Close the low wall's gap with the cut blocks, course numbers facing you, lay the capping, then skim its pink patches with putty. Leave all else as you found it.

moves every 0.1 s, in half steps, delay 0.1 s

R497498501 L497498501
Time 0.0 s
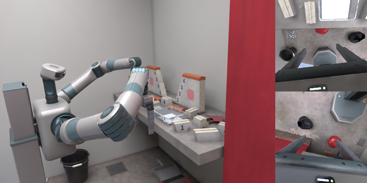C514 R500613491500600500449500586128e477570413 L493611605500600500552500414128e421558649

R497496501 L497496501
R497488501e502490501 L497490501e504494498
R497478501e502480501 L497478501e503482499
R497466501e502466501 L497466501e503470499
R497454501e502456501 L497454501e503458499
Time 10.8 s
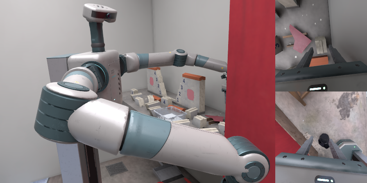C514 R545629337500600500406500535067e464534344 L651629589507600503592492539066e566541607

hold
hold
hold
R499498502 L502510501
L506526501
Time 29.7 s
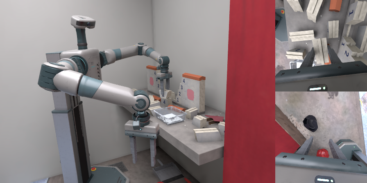C514 R498629442500600500407500536067e417534448 L550619672500600499581500559049e505530739

L579496653500536500500
L608496629502526501500
L624498604503518499500
L613498576
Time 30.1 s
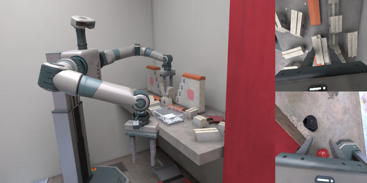C514 R498629442500600500407500536067e417534448 L561619695499600499590501543049e496531748

L590496549
L554496527
L528496513
hold
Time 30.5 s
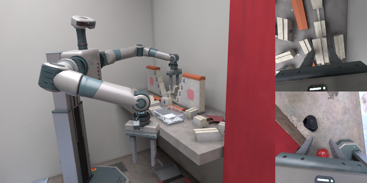C514 R498629442500600500407500536067e417534448 L574619704499600500591501541049e501533744

hold
hold
hold
L499512497
L503530495
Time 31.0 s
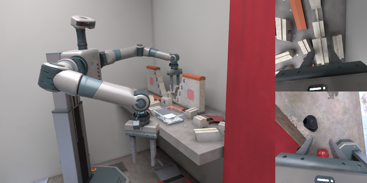C514 R498629442500600500407500536067e417534448 L576619704500600500591500541049e501533743

L502558497502502501500e521518478
L502578497
L498584499
L497576501
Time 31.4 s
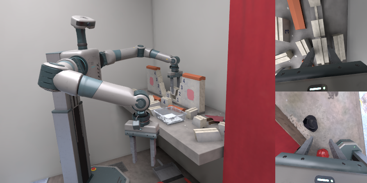C514 R498629442500600500407500536067e417534448 L576626703499600500592500540049e503535741

L497560501
L497542501
L497524501
L497512501498500499515
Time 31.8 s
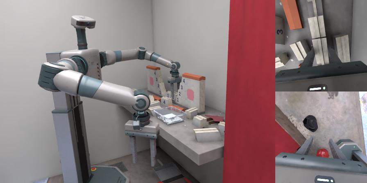C514 R498629442500600500407500536067e417534448 L576637703499600501592500540049e505539740

hold
hold
hold
L499498502
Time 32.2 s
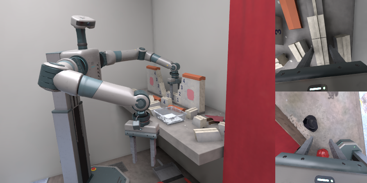C514 R498629442500600500407500536067e417534448 L576638703500600500592500540064e505540740

hold
L499494502
L497480501
L496456500500500500504
L488418497
L475386491
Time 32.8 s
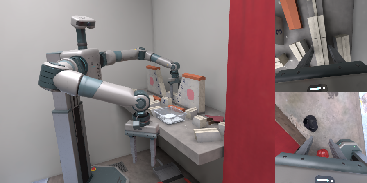C514 R498629442500600500407500536067e417534448 L576636703500600500592500540068e505540740

L441386477
L405408459502504501500e458452540
L384446430502512501500
L383476401502522501500
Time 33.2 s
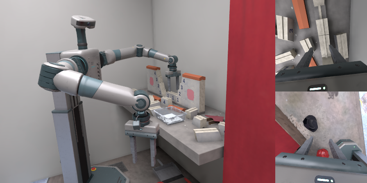C514 R498629442500600500407500536067e417534448 L570620700500600500592500540068e500533745

L416500370499538502500
L461514348499552502500e563496429
L509520335499564502500e589498393
L543522333499570502500e600504367
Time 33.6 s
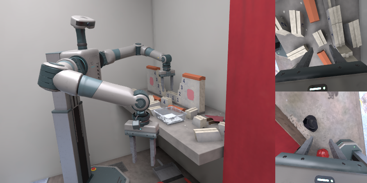C514 R498629442500600500407500536067e418534448 L556618683501600501597499524068e500530744

L562522333499572502500e598510351
L570522336497572501500
L574522336498572499500
L576522337498572499500
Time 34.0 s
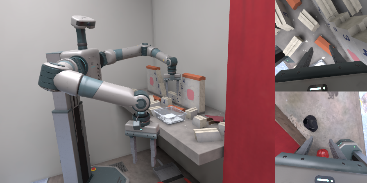C514 R498629441500600500407500536067e417534448 L564622658499600501599501488068e515531723

L576522337498574499500
L578524339498574499500
L575522342498572499500
L573522350498568496500
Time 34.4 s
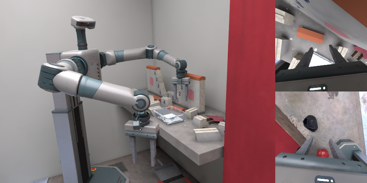C514 R498629441500600500407500536067e417534448 L576625633499600501587501451068e526536698

L559516376498556496500
L543512409498542496500
L524506447
L512502477499512497500
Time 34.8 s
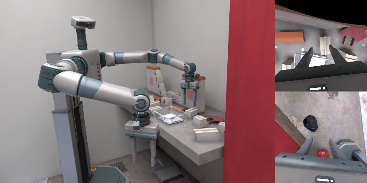C514 R498629441500600500407500536067e417534448 L586628612499600500567501426068e529542673

hold
hold
hold
hold
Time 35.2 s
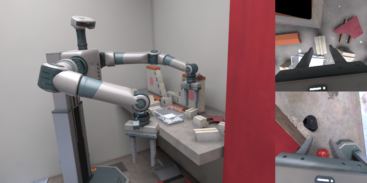C514 R498629442500600500407500536067e417534448 L588629609500600500563500423068e529543669

hold
hold
L500498504
hold
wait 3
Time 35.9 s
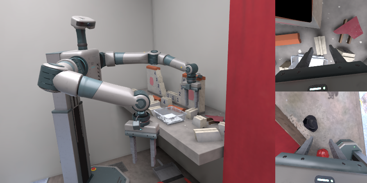C514 R498629441500600500407500536067e417534448 L588629609500600500563500423068e529543669

L495510504
L494526506
L494552506
L497570505
L498570503
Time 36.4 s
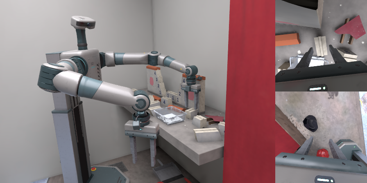C514 R498629442500600500407500536067e417534448 L588634609500600500563500423068e529545669

L496560502
L497536501500502500500
L496520502500500500460
L497506501500500500460
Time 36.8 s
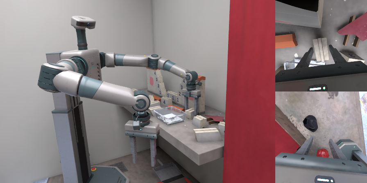C514 R498629441500600500407500536067e417534448 L588643609500600500563500422068e529551667

L498500503500500500460
L498500503500500500490
L498500503500500500490
L498500503500500500490
L498496503
L497480505
L494460510500498500500e502474508
L481444538500488500500e505454545
